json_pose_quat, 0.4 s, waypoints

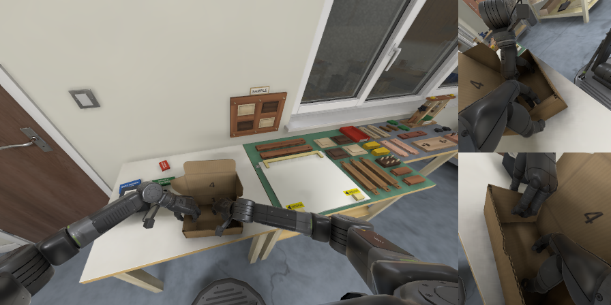R 392 -28 17, 1 0 -100, 81 59 1, 65, tips 16 6 124, 24 84 125, 7 87 125, -10 40 66, -21 39 60. L 392 113 54, 0 0 -100, 8 100 0, 33, tips 15 -18 124, 24 -65 126, 6 -67 125, -10 -40 66, -21 -39 60. Base. Camera 71 -13 707, 73 -11 -67, -15 -99 0
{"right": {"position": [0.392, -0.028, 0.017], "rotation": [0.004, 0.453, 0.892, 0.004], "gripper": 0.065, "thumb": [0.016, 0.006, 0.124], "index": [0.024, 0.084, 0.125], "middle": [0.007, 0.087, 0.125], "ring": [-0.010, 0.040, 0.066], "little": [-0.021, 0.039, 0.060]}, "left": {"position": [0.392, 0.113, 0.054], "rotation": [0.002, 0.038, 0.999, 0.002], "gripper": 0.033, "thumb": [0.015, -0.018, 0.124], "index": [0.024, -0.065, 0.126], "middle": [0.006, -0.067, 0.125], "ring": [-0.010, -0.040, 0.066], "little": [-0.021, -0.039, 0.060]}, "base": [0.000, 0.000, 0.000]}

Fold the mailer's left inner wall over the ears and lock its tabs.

{"right": {"position": [0.389, -0.032, 0.004], "rotation": [0.000, 0.453, 0.891, -0.004], "gripper": 0.050, "thumb": [0.015, 0.017, 0.124], "middle": [0.007, 0.086, 0.126]}, "left": {"position": [0.392, 0.118, 0.052], "rotation": [0.001, 0.038, 0.999, 0.025], "gripper": 0.016, "thumb": [0.015, -0.029, 0.123], "index": [0.023, -0.059, 0.125], "middle": [0.006, -0.061, 0.124], "ring": [-0.010, -0.041, 0.063], "little": [-0.021, -0.039, 0.058]}}
